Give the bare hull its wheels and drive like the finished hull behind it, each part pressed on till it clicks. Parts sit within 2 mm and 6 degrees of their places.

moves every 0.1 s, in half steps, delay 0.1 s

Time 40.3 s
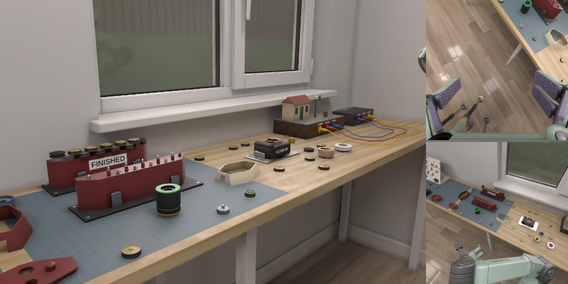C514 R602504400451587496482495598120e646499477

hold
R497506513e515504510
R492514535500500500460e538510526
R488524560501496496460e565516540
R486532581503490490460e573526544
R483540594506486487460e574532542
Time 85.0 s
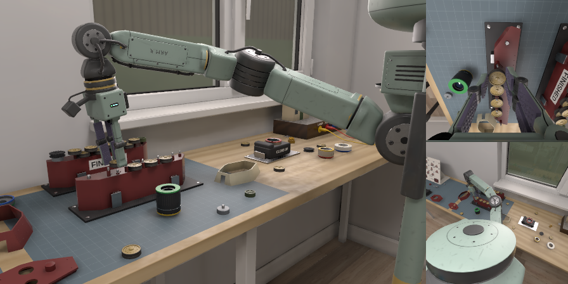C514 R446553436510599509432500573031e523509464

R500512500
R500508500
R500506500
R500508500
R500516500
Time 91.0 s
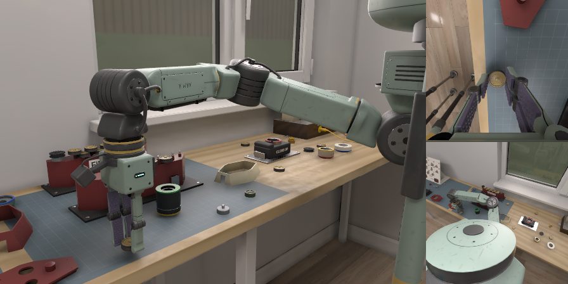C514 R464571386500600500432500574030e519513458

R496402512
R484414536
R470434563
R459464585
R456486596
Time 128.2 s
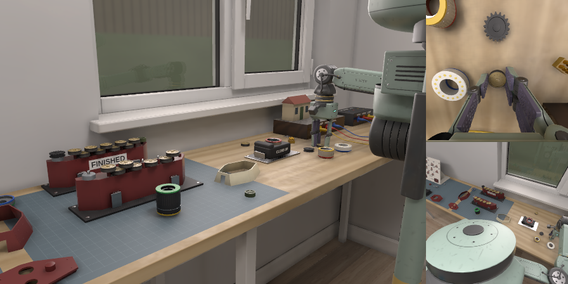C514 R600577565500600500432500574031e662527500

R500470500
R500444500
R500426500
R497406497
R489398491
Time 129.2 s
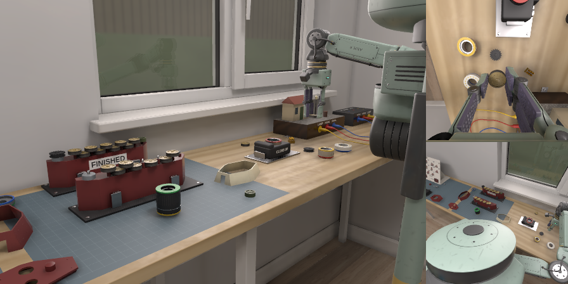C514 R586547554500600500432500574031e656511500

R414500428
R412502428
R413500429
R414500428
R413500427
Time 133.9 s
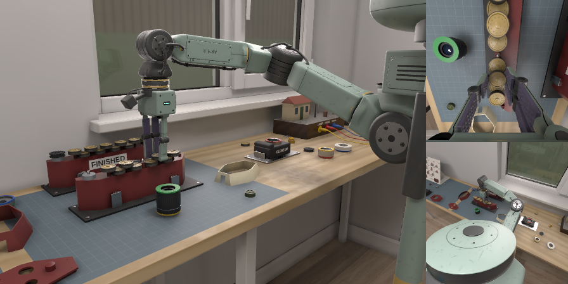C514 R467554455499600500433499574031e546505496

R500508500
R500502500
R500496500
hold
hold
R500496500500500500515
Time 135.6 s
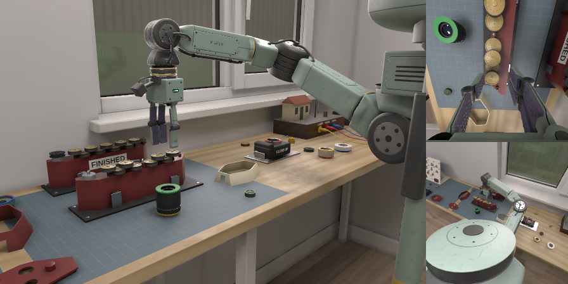C514 R472548465500600501427499569046e552503499

R555500601504472498500
R555500601504474498500
R556500602504472498500
R558500604505472497500
R558502604507472498500
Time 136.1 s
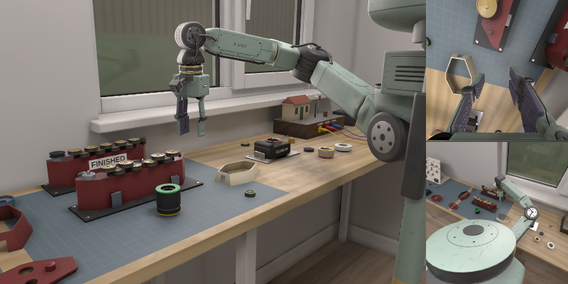C514 R487548492500600505412498548046e571505511

R556502602506472499500
R555500601504472498500
R556500602505472497500
R556500602507472498500
R558500604506472499500
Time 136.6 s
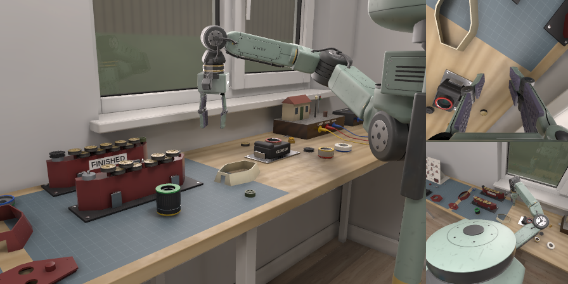C514 R502548518499600509403497524046e588509517

R556500602504472498500
R556500599504474498500
R556500602506472499500
R555500601506472499500
R553502600507472498500
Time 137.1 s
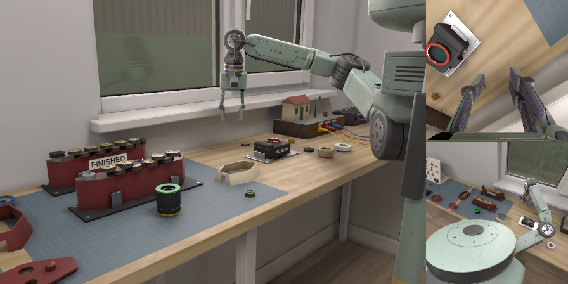C514 R517548546497599513400497499046e603512520

R556508599507474498500
R552528594506472499500
R541558577506472499500
R525580549507472498500
R511586522507472498500
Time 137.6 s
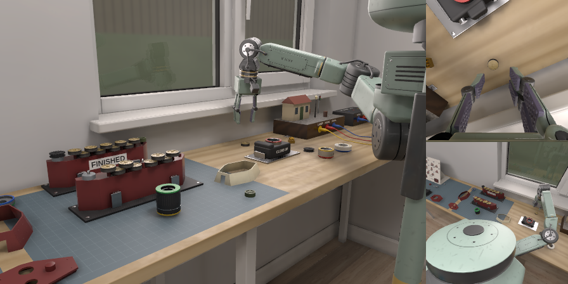C514 R530556569494599516403499474046e611518521

R502574504506478499500
R498556499
R500534497
R501516498500500500500
R500502500
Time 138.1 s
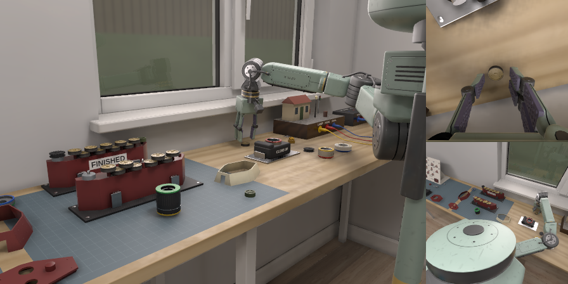C514 R530571570493598518407500462046e616527522

hold
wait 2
R502508501
R503518503
R503524503
R502524501500500500460
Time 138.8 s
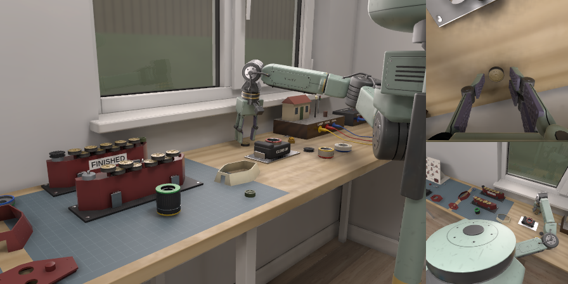C514 R531573570493598518407500462046e616528522

R500516500500500500460
R500508500500500500460
R500504500500500500460
hold
hold
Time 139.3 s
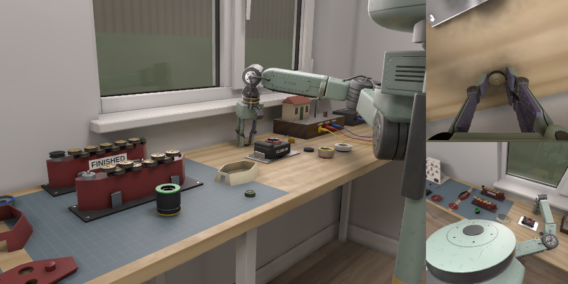C514 R531576570493598518407500462032e617529522

hold
hold
R502490501
R502472501
R500446500500508500500
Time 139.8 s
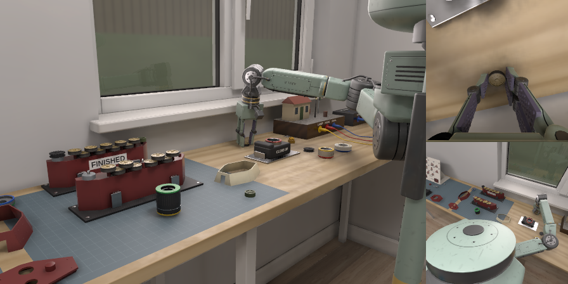C514 R531575570493598518407500462031e617529522

R498426499500516500500
R497408497500520500500
R495402491500522500500
R481412466500522500500
R464434437500522500500e465464495
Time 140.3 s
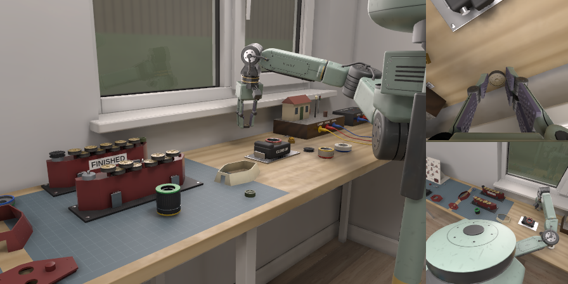C514 R530556570495598519403500475031e613518521

R452464417500520497500
R447486410498520499500
R445498409500520500500
R445500406500522500500
R443500405499522502500
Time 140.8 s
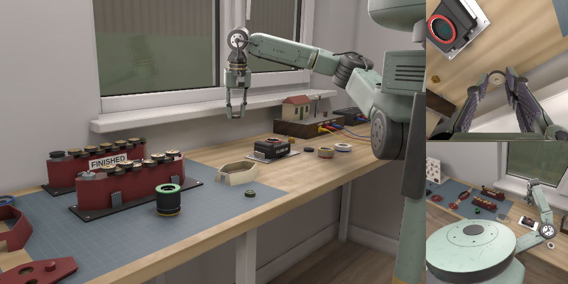C514 R518546549499598520400500494031e604511519

R443500405497520500500
R445500406497520500500
R445500406500520500500
R443500405500520500500
R445500406500520500500
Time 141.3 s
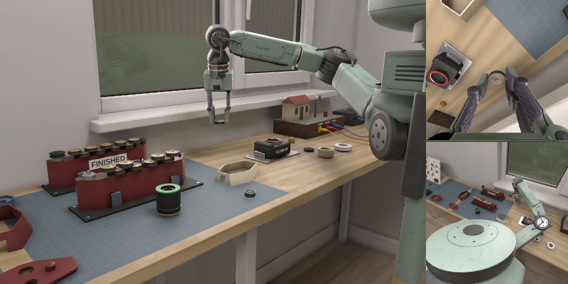C514 R503546524503598519401500513031e590507517

R445500406499522502500
R445500409499522502500
R443500405499522502500
R445500406500520500500
R443500405500520500500
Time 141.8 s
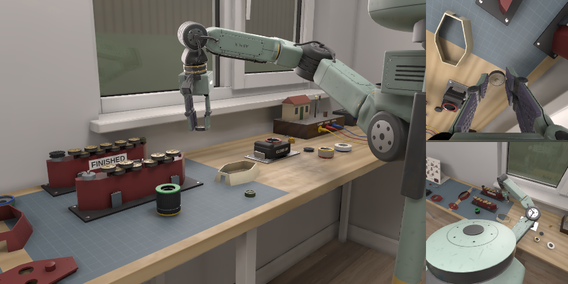C514 R489546500506598518405500532031e571503510

R445500406499520502500
R445500406499520502500
R445500406499520502500
R443500405500520500500
R445500406500520500500
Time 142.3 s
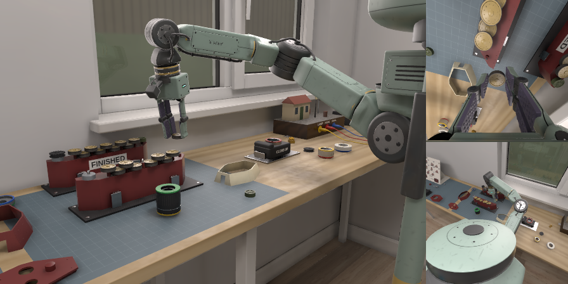C514 R473546472510598516414501550031e547502494

R448500412500520500500
R452502417500522503500
R458506428500522503500
R466510444499520502500
R476516460500520500500
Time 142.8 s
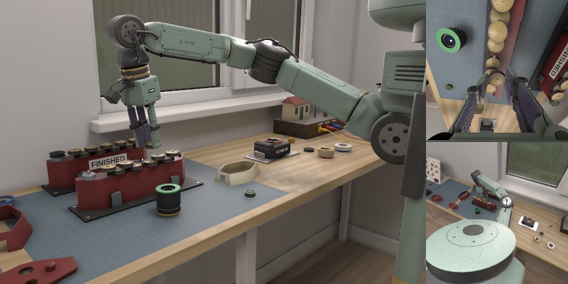C514 R461547453513598515424500565031e534503481

R486518479500518500500
R493514489499512502500
R498510496
hold
hold
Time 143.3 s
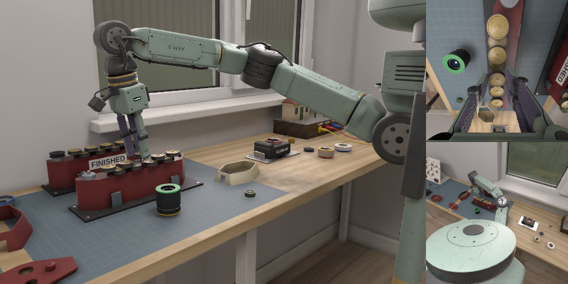C514 R457550446514598512433500574031e530505476

hold
R500502500
R500504500
R500508500
R499508502
R499508502
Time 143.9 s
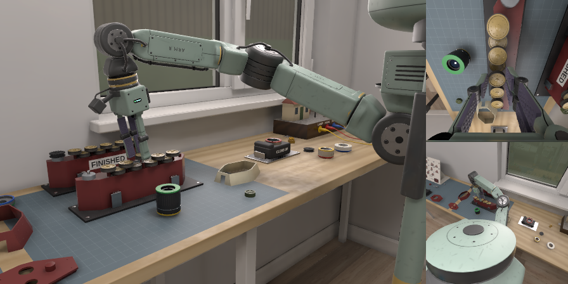C514 R457551446514598512432500574031e530506476

R500508500
R500514500
R500520500
R500526500
R500534500
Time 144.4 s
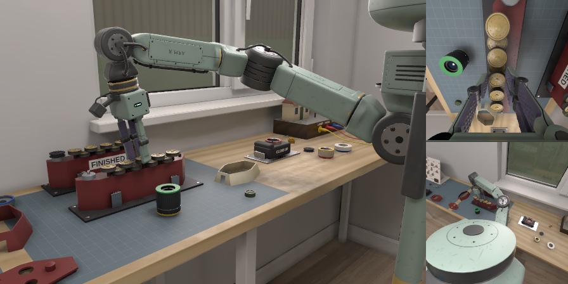C514 R457553447514598513433500574031e530507477

R500536500
hold
R498532499
hold
R498526499
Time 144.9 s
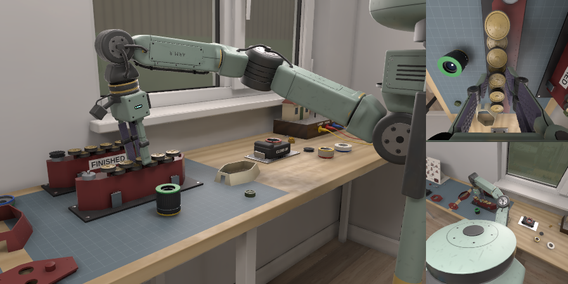C514 R458554447514598513433499574031e530507477

R498518499
R498506499
R498500499
R497496497
hold
R497494497
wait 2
R497494497500500500515
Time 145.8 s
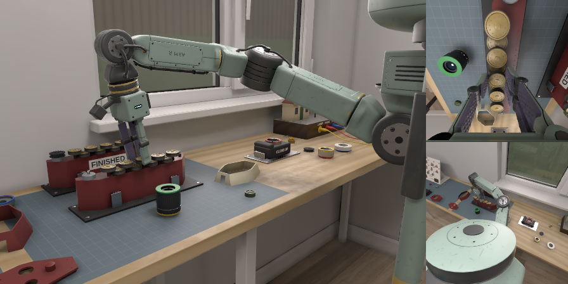C514 R458554447514598513433500574031e530507477

hold
hold
hold
hold
hold
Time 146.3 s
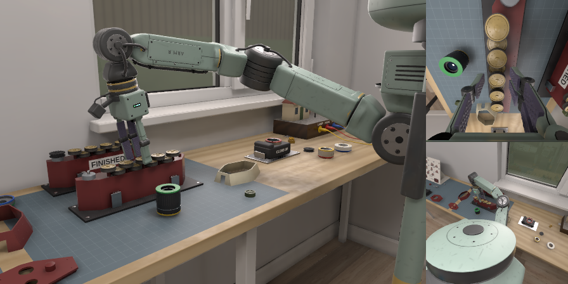C514 R457553446514598513433500574046e529507476

R507492501
R519474502
R543466504499500502493
R575476507496500505500
R598490510495500503500
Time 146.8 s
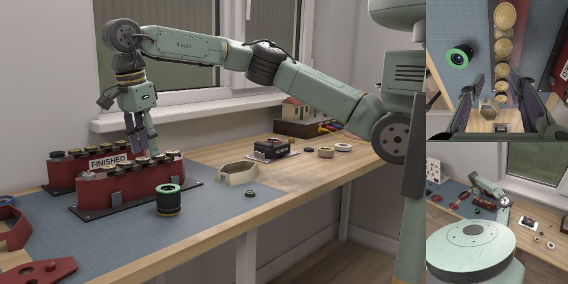C514 R463548447513598512433500574044e533504479

R609496509495500503500
R612498508495500503500
R612500508493500505500
R613500510493500505500
R615500508493500502500
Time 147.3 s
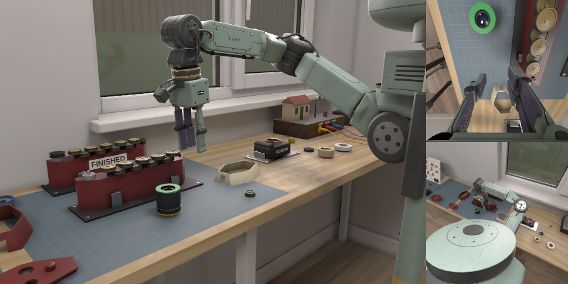C514 R492548449507599508432499574039e554499499

R610504507493500502500
R609512509495500503500e589518549
R599534508495500503500
R573566505495500503500
R544586503493502502500
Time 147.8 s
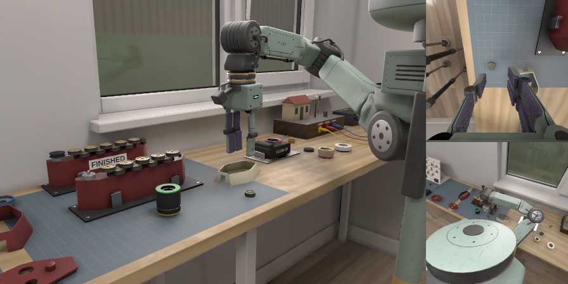C514 R519552451502600504432499574039e578501512

R520586501493502502500
R504572501495500503500
R500554500
R500532500
hold
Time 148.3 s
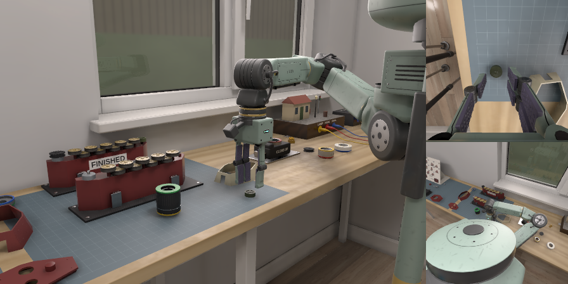C514 R523571451500600500433500574039e584511518

R498502499
hold
R500500500
R498500499
R497500495
R495504493
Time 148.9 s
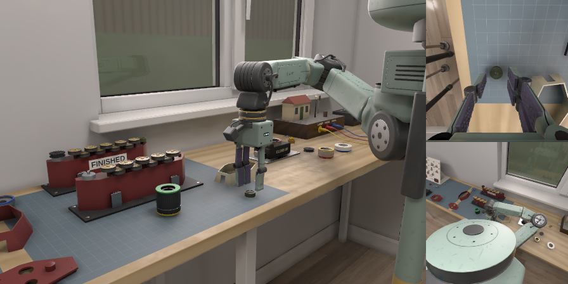C514 R523572451500600500433500574039e584512518

R497512495
R498520499
R502524501
R502522501500500500461
R500512500
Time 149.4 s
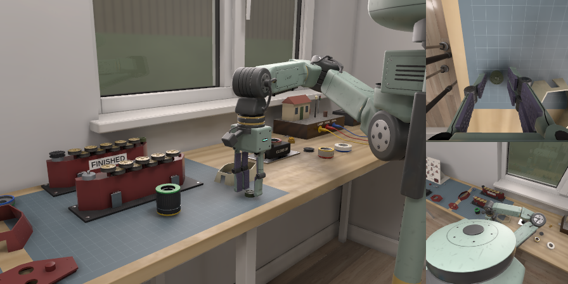C514 R522575450500600500433500574039e582513518

R501506498
hold
R500504500
hold
hold
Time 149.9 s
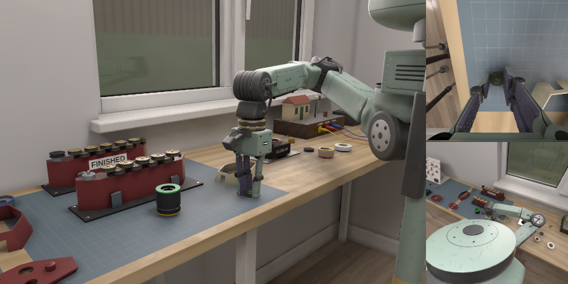C514 R522577450500600500433500574024e582514518

hold
hold
R500490500
R500472500
R500450500
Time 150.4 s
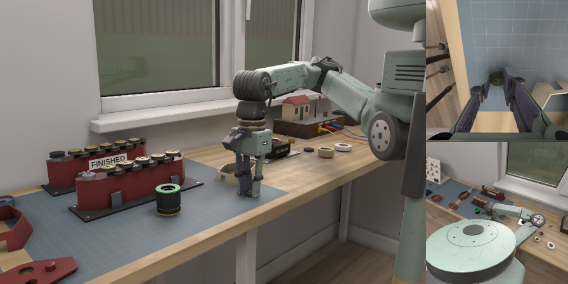C514 R522576450500600500433500574024e582513518

R499430502
R496414502
R492406504
R469412513
R444432524
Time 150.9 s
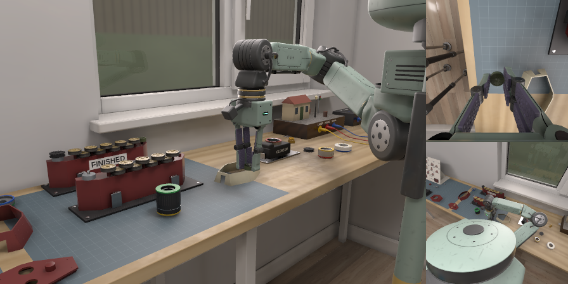C514 R521557451500600500433500574023e584506515

R421460534
R410482541
R405496544
R405500544
R410504541
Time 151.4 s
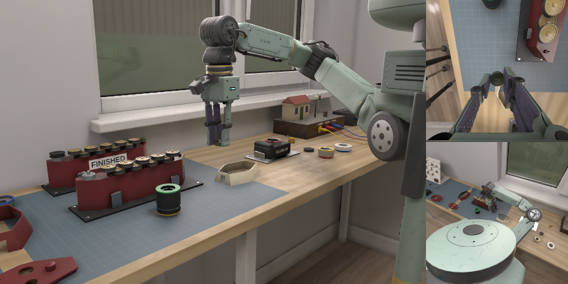C514 R502547460501600499433501574023e573503511

R416504537
R427508533
R439512528
R459518518
R476520511
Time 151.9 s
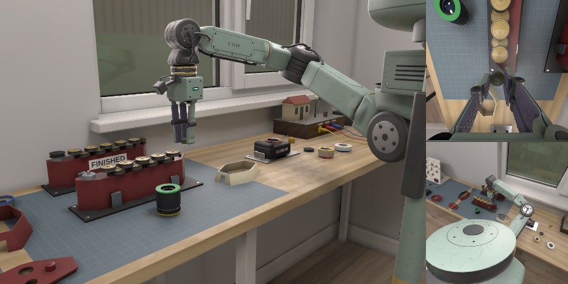C514 R481548469501600500433501574023e561506507

R488516506
R496510502
hold
hold
hold
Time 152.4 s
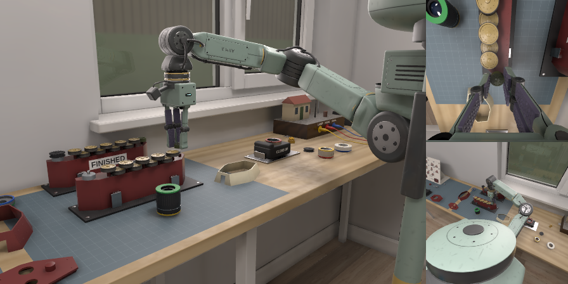C514 R478552470500600500433500574023e559507506

R500504500
R502506501
R502508501
R500508500
R500508500
R500508500
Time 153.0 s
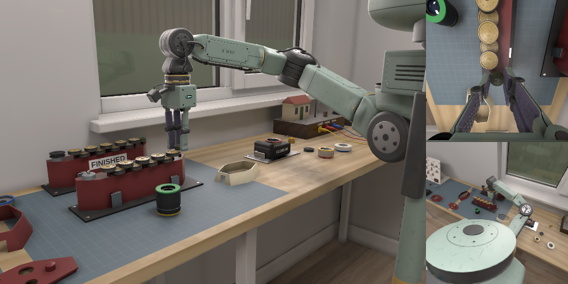C514 R478553470500600500433500574023e559508507

R500508500
R500508500
R500514500
R500522500
R500526500
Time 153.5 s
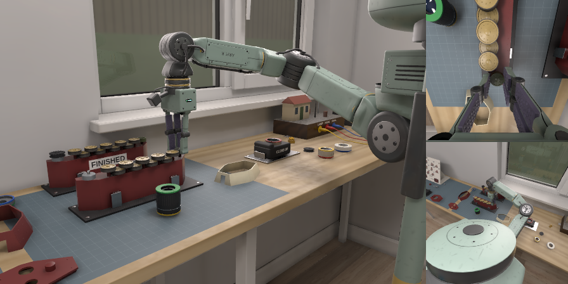C514 R478555470500600500433500574023e559509507

R500532500
R500534500
hold
hold
R500520500
R500508500
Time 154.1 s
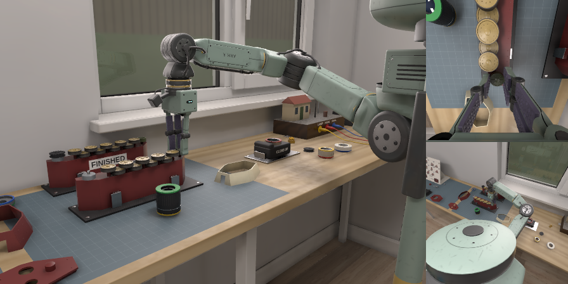C514 R478556470499600500433499574023e560509508

R500502500
R500496500
hold
hold
R500496500500500500515
hold
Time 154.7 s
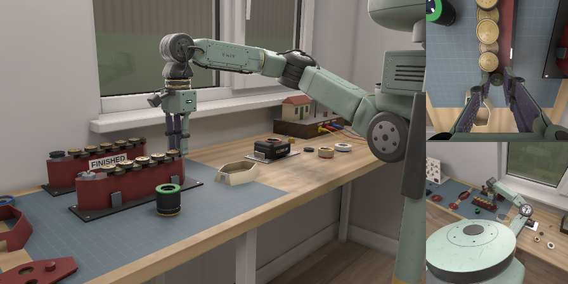C514 R478556470500600500433500574024e560509507

hold
hold
hold
hold
R502488501
R506468505
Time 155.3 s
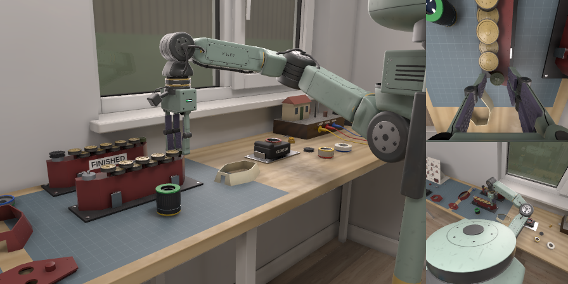C514 R478555470500600500433500574039e559509507

R526460519500500500510
R554470541
R577484560e579504539
R587494568
R586500565
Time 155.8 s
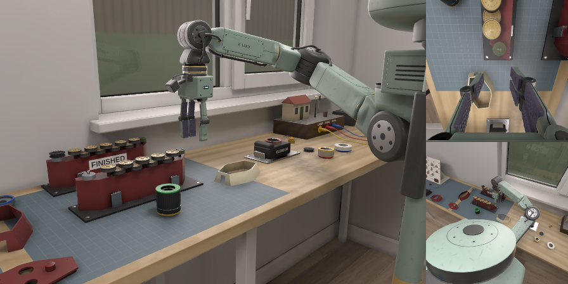C514 R490548480499600500433500574049e570507512

R589500568
R588500566
R586500565
R586502565
R588502566e598502500
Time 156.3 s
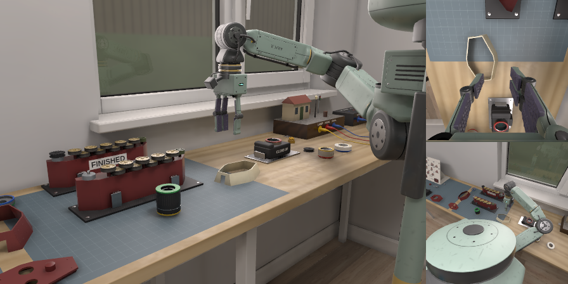C514 R513548497499600500433500574049e596510519

R588500569e604488489
R589500568
R589500568
R586502565e587492475
R587500568e585486468
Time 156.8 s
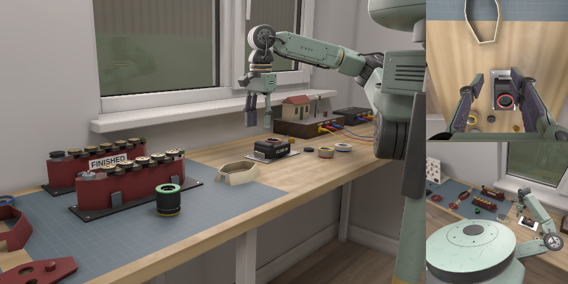C514 R537548514499600500432500574049e622512517

R588498566
R589500568
R587500568e566490463
R586500565e560484461
R586498565e554500469
